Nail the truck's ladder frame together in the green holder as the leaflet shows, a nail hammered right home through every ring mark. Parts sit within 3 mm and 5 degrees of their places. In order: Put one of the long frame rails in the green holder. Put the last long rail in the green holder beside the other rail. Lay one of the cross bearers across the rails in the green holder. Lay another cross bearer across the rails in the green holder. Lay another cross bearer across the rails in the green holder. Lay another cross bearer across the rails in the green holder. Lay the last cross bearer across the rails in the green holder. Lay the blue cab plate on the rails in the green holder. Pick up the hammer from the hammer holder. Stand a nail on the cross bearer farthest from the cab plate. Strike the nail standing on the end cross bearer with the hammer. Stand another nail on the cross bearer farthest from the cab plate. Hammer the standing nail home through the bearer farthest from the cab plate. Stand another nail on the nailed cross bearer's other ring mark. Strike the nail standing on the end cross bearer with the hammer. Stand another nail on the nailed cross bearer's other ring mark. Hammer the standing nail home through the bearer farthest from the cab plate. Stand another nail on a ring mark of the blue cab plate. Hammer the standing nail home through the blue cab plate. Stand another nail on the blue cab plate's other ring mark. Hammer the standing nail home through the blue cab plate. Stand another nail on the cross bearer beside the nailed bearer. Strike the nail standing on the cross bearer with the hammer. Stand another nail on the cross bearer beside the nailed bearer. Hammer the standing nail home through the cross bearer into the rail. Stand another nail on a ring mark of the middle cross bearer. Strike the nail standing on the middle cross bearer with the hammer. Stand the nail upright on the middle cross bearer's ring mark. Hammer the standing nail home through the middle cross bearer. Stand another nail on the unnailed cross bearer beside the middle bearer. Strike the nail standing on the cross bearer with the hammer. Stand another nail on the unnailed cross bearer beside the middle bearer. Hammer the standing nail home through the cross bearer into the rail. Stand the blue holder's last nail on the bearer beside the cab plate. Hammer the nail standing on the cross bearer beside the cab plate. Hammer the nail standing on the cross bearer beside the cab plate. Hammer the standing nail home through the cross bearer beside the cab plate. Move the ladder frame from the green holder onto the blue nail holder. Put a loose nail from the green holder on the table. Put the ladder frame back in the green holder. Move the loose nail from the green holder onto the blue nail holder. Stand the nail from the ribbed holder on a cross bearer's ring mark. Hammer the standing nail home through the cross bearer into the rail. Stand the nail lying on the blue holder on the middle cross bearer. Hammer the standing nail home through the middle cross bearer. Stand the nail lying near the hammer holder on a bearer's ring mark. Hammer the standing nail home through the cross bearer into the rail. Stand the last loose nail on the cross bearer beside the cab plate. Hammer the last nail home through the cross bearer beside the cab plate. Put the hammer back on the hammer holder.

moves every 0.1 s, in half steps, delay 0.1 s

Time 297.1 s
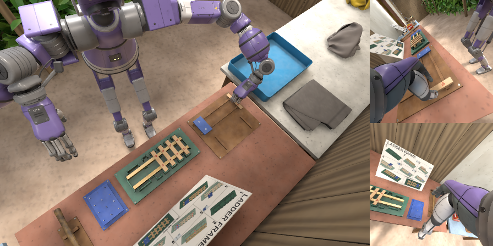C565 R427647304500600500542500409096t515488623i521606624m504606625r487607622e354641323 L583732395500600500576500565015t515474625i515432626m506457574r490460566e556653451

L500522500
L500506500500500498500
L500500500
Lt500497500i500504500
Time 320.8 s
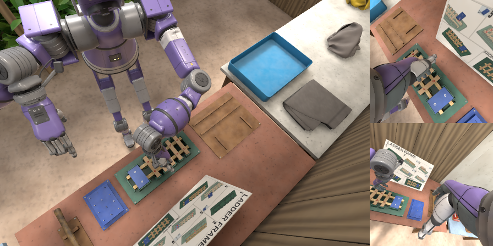C565 R427647304500600500542500409076t515488623i517605624m505553601r488553606e354641323 L484709297459583462426446461000t565404579i523419605m504416611r486421605e522666368

Rr501495472
Rr500500490
Rr500501495
hold
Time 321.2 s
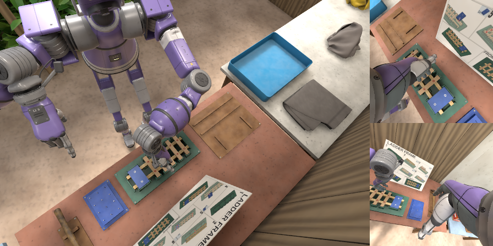C565 R427647304500600500542500409071t515488623i516605624m506543575r490540567e354641323 L484709297459583462426446461000t565404579i523419605m504416611r486421605e522666368

B499498501
B499495502
B499492503
B499490503
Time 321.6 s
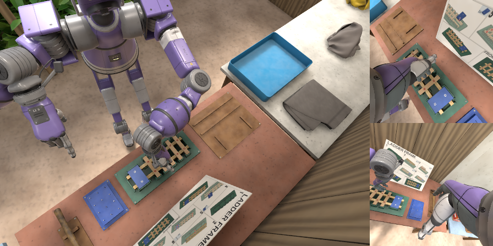C565 R426647304500600500543500409072t515488623i516605624m506543575r490540566e353641322 L483709297459583462426445461000t565404579i523419605m504416611r486421605e521666368

B499488504
B499486505
B499483506
B498481506
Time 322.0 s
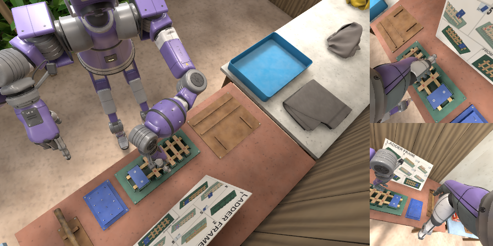C565 R423647302500600500544500410072t515488623i516605624m506543575r490540566e349641318 L479709296459583462427445460000t565404579i523419605m504416611r486421605e516666367

B498479507
B498477508
B498474509
B498473509
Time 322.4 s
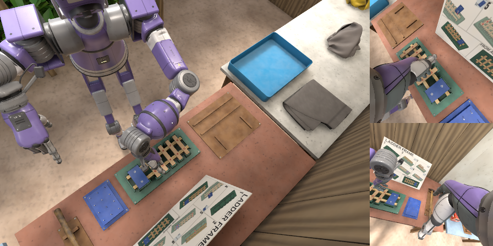C565 R416647298500600500546500411072t515488623i516605624m506543575r490540566e342641313 L473709294460583461427445458000t565404579i523419605m504416611r486421605e508666365

B498472509
B497470510
B497468511
B497467511
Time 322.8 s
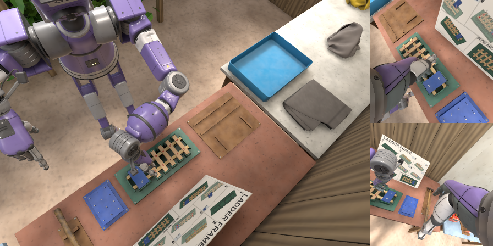C565 R408647293500600500548500412072t515488623i516605624m506543575r490540566e333641306 L465709290462583460429445456000t565404579i523420605m504416611r486421605e497666363

B497465512
B497463513
B497463512
B497462513
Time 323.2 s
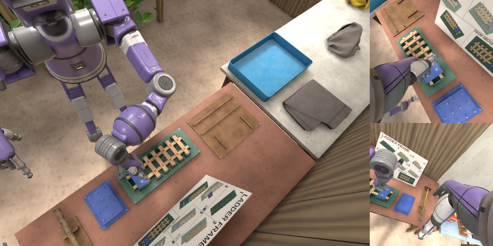C565 R398647287500600500551500414072t515488623i516605624m506543575r490540566e323641297 L456709286463583458430445453000t565404579i523420605m504416611r486421605e485666360

B497461513
B497461513
B497460514
B497460514
